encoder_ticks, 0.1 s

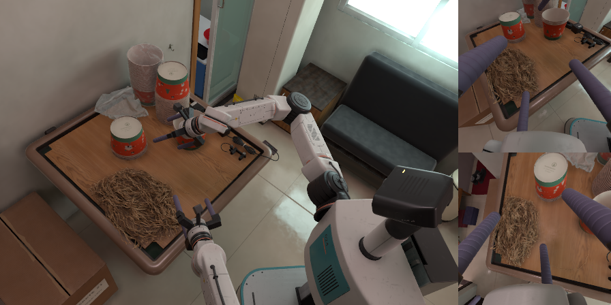R joints 113 89 84 118 34 93 -3, 610 -525 299, 64 -30 -71, -5 -94 35, 116. L joints 115 18 63 108 4 3 112, 542 -244 256, 19 -90 -39, -96 -26 13, 116. Torso joints 659. Camera 596 276 1278, -17 -58 -79, -99 10 14
3335,3057,3002,3387,2439,3104,2010,116,3361,2255,2769,3281,2096,2078,3328,116,659

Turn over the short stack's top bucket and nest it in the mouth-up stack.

done
